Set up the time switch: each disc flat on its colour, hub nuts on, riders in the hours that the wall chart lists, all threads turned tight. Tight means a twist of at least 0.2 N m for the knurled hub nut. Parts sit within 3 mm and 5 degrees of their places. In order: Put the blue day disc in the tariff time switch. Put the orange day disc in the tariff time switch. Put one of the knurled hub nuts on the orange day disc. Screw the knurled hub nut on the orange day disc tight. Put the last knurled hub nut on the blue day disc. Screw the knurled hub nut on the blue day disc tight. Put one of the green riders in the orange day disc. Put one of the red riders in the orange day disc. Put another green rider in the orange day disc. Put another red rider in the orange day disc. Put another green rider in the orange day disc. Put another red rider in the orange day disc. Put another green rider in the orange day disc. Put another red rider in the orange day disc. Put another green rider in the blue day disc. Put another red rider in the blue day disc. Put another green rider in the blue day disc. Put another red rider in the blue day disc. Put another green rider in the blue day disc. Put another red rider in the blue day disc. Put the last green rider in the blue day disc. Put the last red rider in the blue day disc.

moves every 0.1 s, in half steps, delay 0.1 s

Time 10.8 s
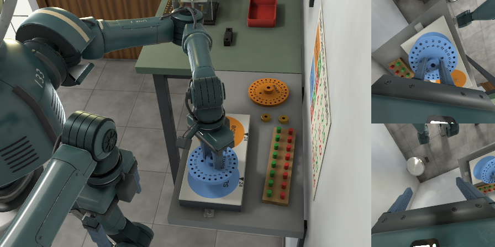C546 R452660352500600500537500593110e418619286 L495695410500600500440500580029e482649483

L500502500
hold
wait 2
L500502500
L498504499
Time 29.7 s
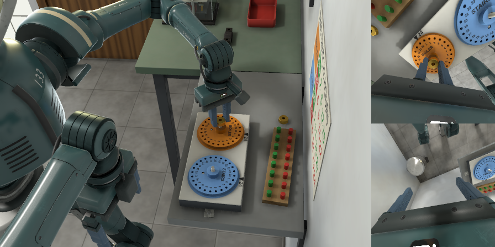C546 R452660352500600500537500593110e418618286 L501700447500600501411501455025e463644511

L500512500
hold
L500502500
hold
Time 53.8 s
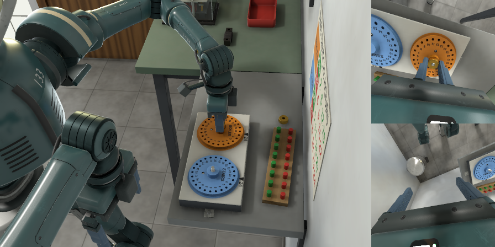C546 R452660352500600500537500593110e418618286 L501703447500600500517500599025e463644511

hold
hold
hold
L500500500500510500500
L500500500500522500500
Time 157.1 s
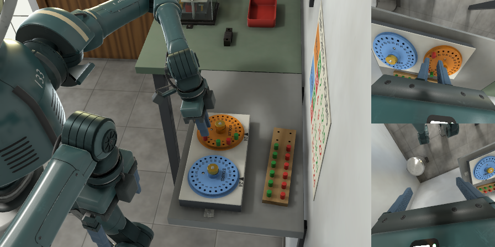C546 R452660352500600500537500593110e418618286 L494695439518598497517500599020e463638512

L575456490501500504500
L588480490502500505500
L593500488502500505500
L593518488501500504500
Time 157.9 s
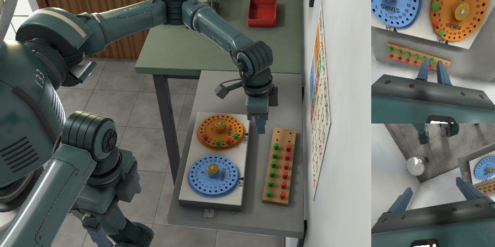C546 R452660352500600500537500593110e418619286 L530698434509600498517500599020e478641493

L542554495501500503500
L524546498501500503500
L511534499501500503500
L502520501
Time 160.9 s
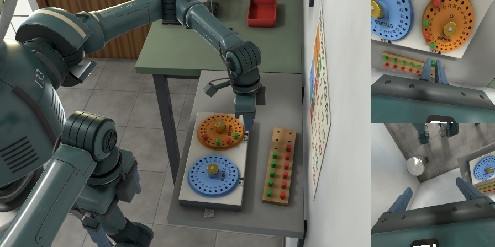C546 R452660352500600500537500593110e418619286 L514696441507600499517500599011e468639506

L398498532
L410512528
L426524523
L455532514
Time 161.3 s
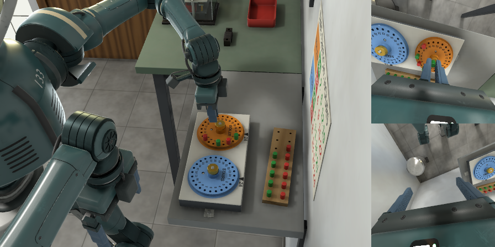C546 R452660352500600500537500593110e418619286 L493696447507600499517499599011e457637516

L478532507
L492524504
L497514501
L500506500
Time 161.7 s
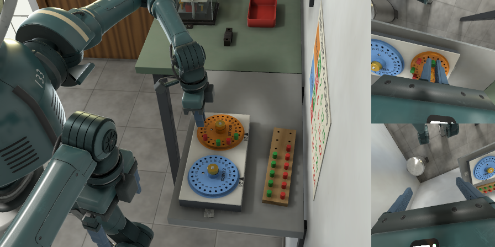C546 R452660352500600500537500593110e418619286 L488702449506600499517499599011e455638517

hold
hold
hold
L500504500
L498506499
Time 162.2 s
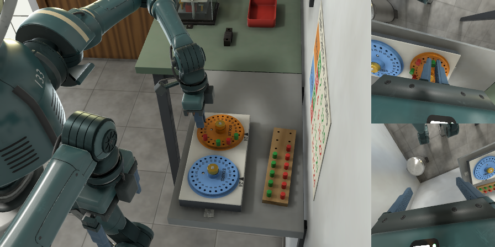C546 R452660352500600500537500593110e418619286 L489703449507600499517499599011e456638517

L498508499
L500510500
L500512500
L500512500
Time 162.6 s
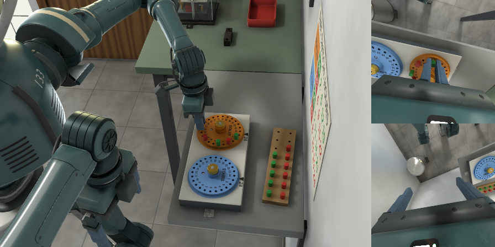C546 R452660352500600500537500593110e418619286 L488705449507600499517499599011e456638517

L500510500
L500508500
hold
hold
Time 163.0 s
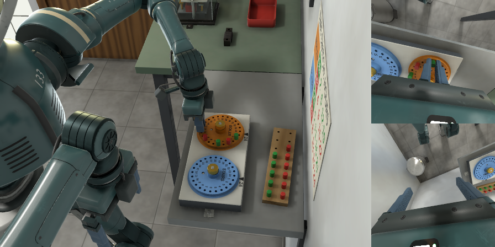C546 R452660352500600500537500593110e418619286 L488706449507600499517499599011e456639517

L500502500500500500510
L500502500500500500506
hold
hold
hold
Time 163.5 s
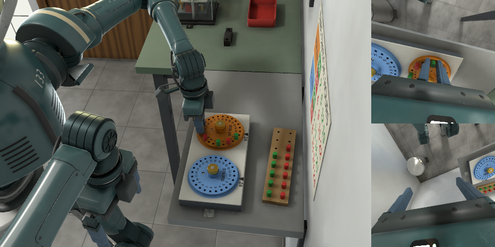C546 R452660352500600500537500593110e418619286 L488707449507600499517499599017e456639517

L502486501
L502468501500500500503
L510448497
L524432491
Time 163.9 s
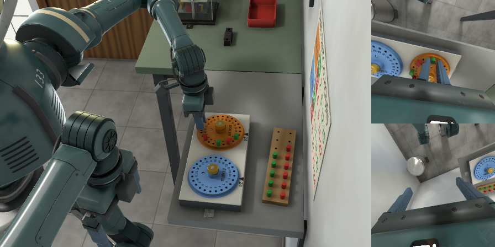C546 R452660352500600500537500593110e418619286 L489702449507600499517499599017e456638517

L553440482499500497500
L581458475e545496467
L597482470501500498500e556502454
L604502468501500496500e556508447
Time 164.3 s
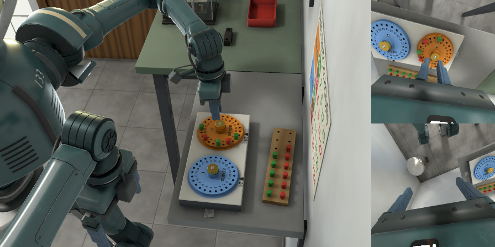C546 R452660352500600500537500593110e418619286 L502690444508600498517500599020e462637513

L602518468e553510444
L602528469499500497500
L599536471499500496500
L597542470
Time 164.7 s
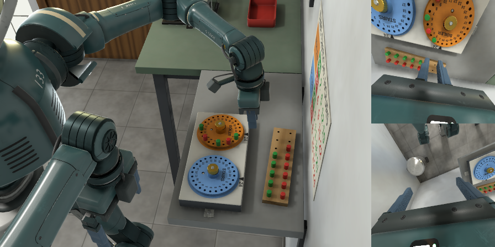C546 R452660352500600500537500593110e418619286 L527696437509600498517500599020e476640497

L585544474499500496500
L571546478
L549542485499500496500
L530536491
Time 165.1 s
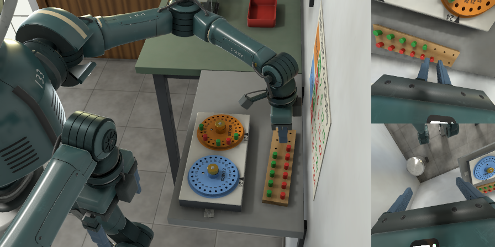C546 R452660352500600500537500593110e418619286 L542705432511599498517500599020e482644485

L513526498
L504516501501500498500
L500508500
hold
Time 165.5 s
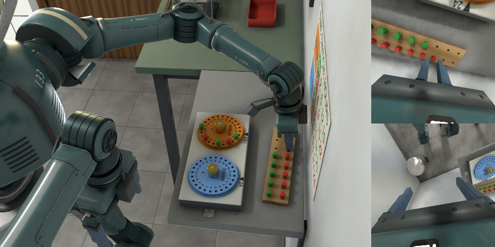C546 R452660352500600500537500593110e418619286 L544709432512599498517500599020e483646483

hold
hold
L502512501
L502522501
L500522500
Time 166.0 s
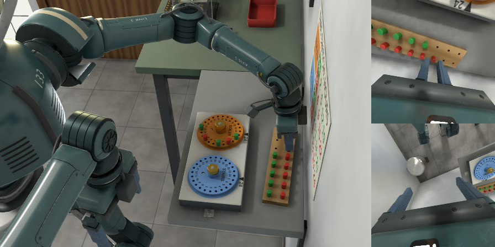C546 R452660352500600500537500593110e418619286 L544710432512599499517499599020e483647483

L498514499
L500508500
L501504498
hold
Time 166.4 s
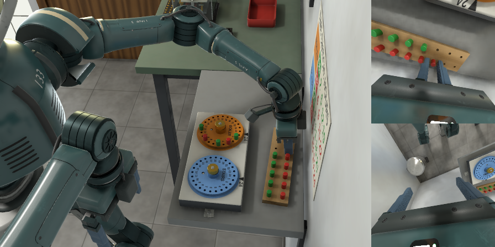C546 R452660352500600500537500593110e418619286 L544713432512599498517499599020e483647482

hold
L499500502500500500487
hold
L500500500
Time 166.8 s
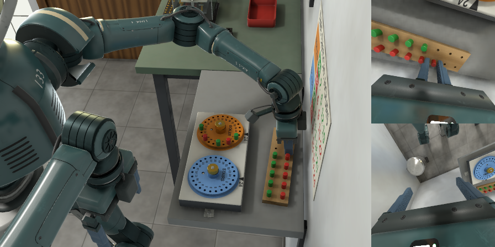C546 R452660352500600500537500593110e418619286 L544713432512599498517499599015e483647482

hold
hold
hold
L500484500
L497468501
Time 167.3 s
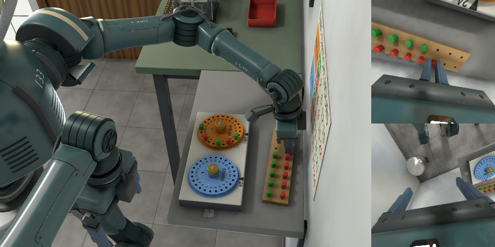C546 R452660352500600500537500593110e418619286 L544713432512599499517499599011e483647482

L485452507
L469444517
L445450530
L426462538
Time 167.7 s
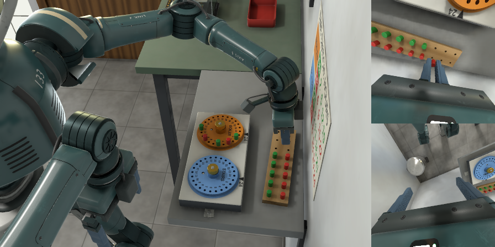C546 R452660352500600500537500593110e418619286 L541704433512599498517500599011e481644487

L418474541
L415482545
L412490546
L410496545
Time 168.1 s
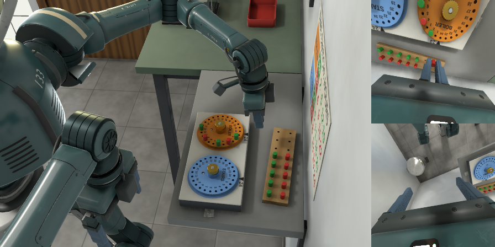C546 R452660352500600500537500593110e418619286 L521697443513599498517500599011e468640506

L411502543
L414506542
L423512539
L435518535
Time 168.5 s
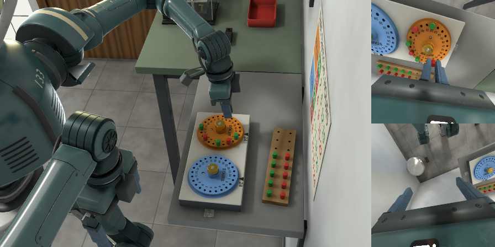C546 R452660352500600500537500593110e418619286 L502697453513599498517499599011e454637518

L456522523
L475522512
L490518505
L497512501
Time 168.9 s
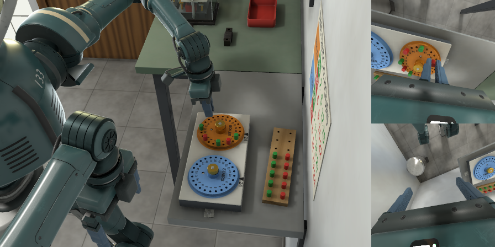C546 R452660352500600500537500593110e418619286 L494701457512599499517499599011e449636521

L500506500
hold
hold
L500502500
L502504501
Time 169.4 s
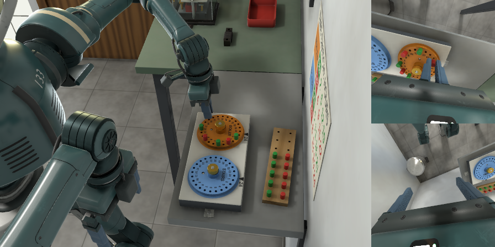C546 R452660352500600500537500593110e418619286 L494703457512599499517499599011e449636521

L502508501
L500510500
L500510500
L500510500
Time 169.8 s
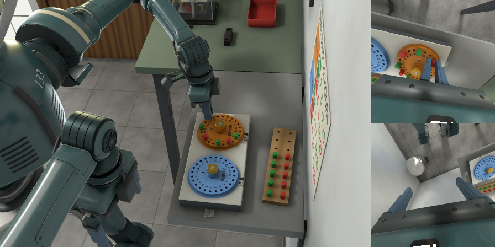C546 R452660352500600500537500593110e418619286 L494704457512599499517499599011e449636521

L500512500
L500510500
L500506500
hold
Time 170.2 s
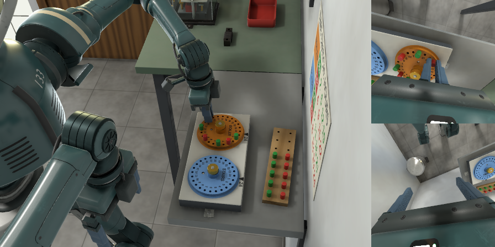C546 R452660352500600500537500593110e418619286 L494706457512599499517499599011e450637521

hold
L500500500
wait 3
L500500500500500500510
L500500500500500500506
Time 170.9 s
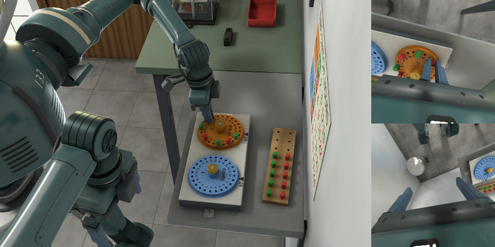C546 R452660352500600500537500593110e418619286 L494706457512599499517499599016e450637521

hold
hold
L500496500
L500484500
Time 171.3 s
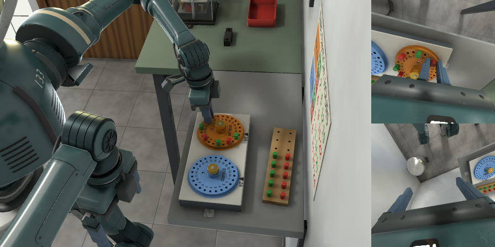C546 R452660352500600500537500593110e418619286 L494706457512599499517499599017e450637521

L503468499500500500503
L513450492
L526442479499500502500
L549454462
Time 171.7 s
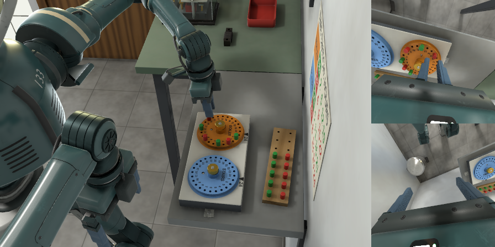C546 R452660352500600500537500593110e418619286 L497696455512599498517500599020e452636520

L566472449501500503500
L575490443501500503500
L575504441
L575514441499500502500
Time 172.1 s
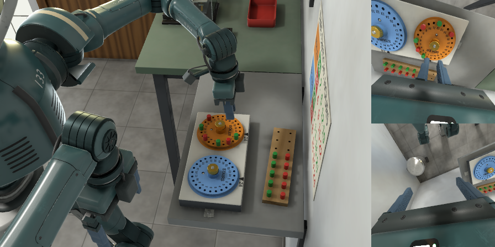C546 R452660352500600500537500593110e418619286 L512693443510600498517500599020e467640507

L575522443e558512431
L574530445502500501500
L568536450502500501500
L557542456
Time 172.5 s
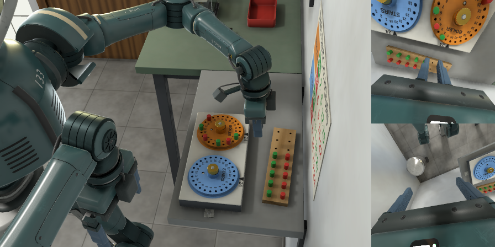C546 R452660352500600499537500593110e418619286 L526698432508600499517500599020e477642495

L543544468500500500500
L525538481500500500500
L513530492500500500500
L504520499
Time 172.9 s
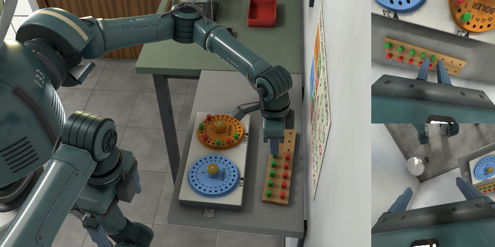C546 R452660352500600500537500593110e418619286 L535707426506600499517500599020e482647483

L500510500
L500504500
L500502500
hold
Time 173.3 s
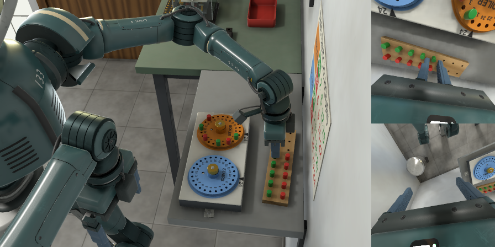C546 R452660352500600500537500593110e418619286 L535709426507600499517500599020e482648483

hold
L499512502
L499522502
L499522502
L500514500
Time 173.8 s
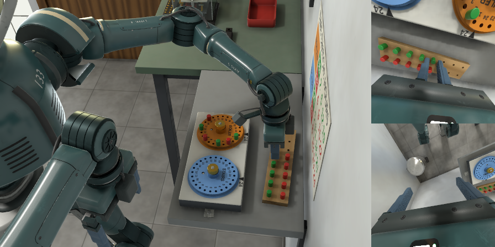C546 R452660352500600500537500593110e418619286 L535711426507600499516500599020e482649483

L500508500
L500504500
L500502500
L500502500500500500487
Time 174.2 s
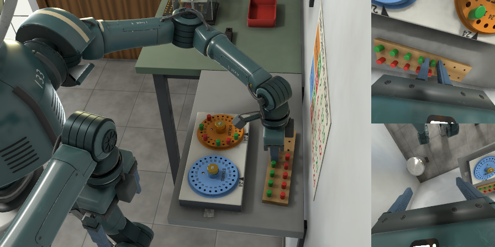C546 R452660352500600500537500593110e418619286 L535713427507600499517500599020e482649483

hold
hold
hold
hold
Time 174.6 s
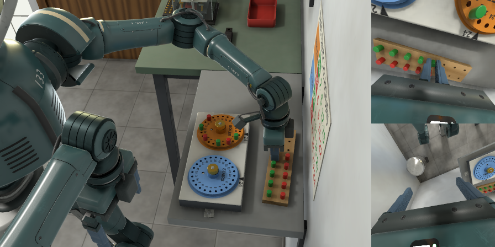C546 R452660352500600500537500593110e418619286 L535714427507600499517500599011e482649483

hold
L500482500
L497464503
L480456523
L461458546
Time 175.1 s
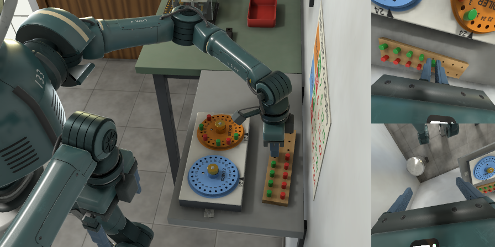C546 R452660352500600500537500593110e418619286 L534709427507600499517500599011e482648484

L446462564
L436468575
L430476580
L429482577
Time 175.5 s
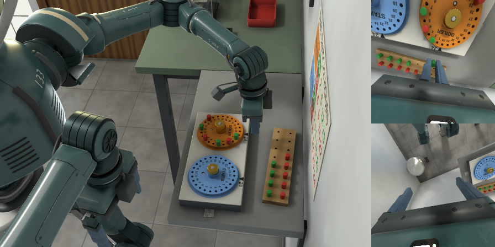C546 R452660352500600500537500593110e418619286 L522701442508600499517500599011e474644499

L435492571
L447500560
L464510543
L478518526
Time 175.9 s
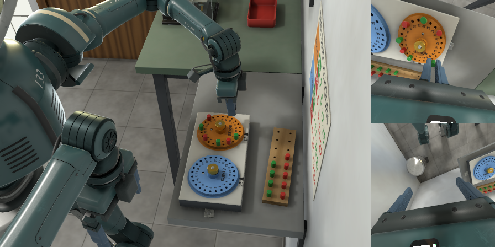C546 R452660352500600500537500593110e418619286 L508699457507600499517500599011e458639516

L490518511
L497512503
L500506500
hold
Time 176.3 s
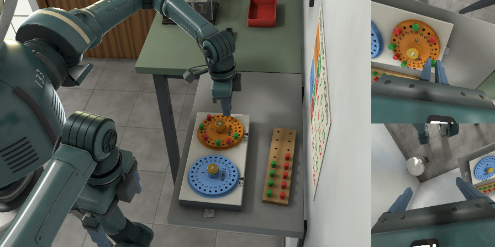C546 R452660352500600500537500593110e418619286 L507702459507600499517499599011e456639517

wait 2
L502504501
L501506503
L499508502
L500510500
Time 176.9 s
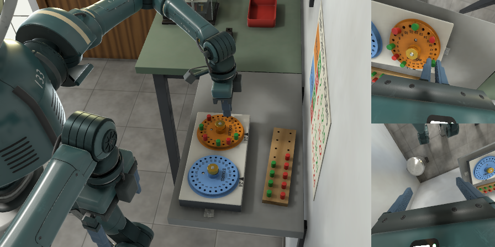C546 R452660352500600500537500593110e418619286 L507703459507600499517499599011e456639517

L500512500
L500512500
L500512500
L500510500
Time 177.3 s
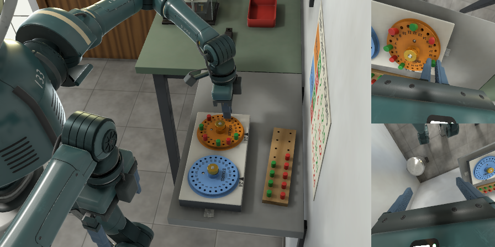C546 R452660352500600500537500593110e418619286 L507706459507600499517499599011e456640517

hold
hold
L500502500499500502510
L500502500499500502506
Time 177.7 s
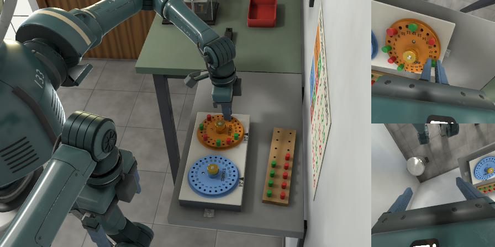C546 R452660352500600500537500593110e418619286 L507706459507600499517499599011e457640516

hold
hold
L500492500
L500478500
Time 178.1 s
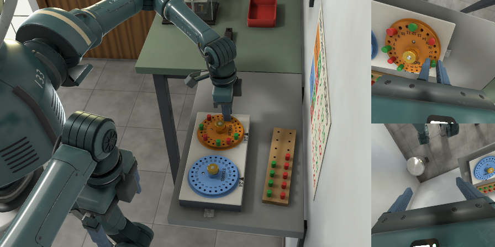C546 R452660352500600500537500593110e418619286 L507707459506600499517500599017e457640516

L504460495501500498503
L513444487
L526442473
L547454457499500497500e547500463
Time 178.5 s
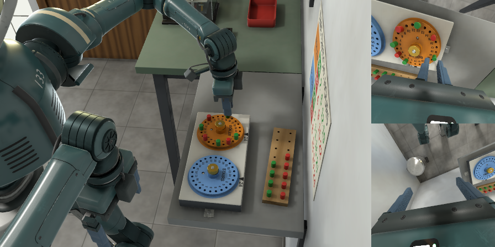C546 R452660352500600500537500593110e418619286 L508698457507600499517499599020e457639516

L562470443e561502447
L567486434
L568502432501500498500
L570514433499500496500
